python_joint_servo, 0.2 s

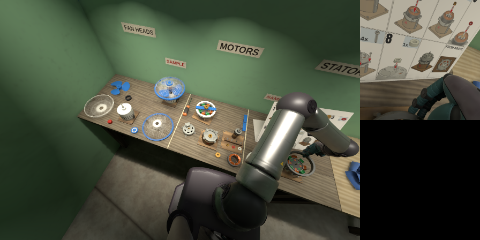R joints 16 73 -55 81 -92 -46 111, 464 -431 121, -23 7 -97, 82 -52 -23, 4, tips 14 34 125, 26 52 125, 7 54 126, -10 43 56, -22 42 51. Torso joints 823. Base. Camera 8 174 874, 49 17 -85, 33 -94 0
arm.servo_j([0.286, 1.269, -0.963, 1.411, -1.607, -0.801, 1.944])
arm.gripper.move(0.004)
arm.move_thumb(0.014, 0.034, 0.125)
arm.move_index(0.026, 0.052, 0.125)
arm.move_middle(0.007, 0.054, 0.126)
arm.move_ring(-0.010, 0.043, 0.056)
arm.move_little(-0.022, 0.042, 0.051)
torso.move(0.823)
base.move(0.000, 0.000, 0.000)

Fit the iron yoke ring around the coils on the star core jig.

arm.servo_j([0.325, 1.272, -0.946, 1.380, -1.614, -0.850, 1.922])
arm.gripper.move(0.000)
arm.move_thumb(0.020, 0.075, 0.104)
arm.move_index(0.019, 0.033, 0.116)
arm.move_middle(0.004, 0.036, 0.115)
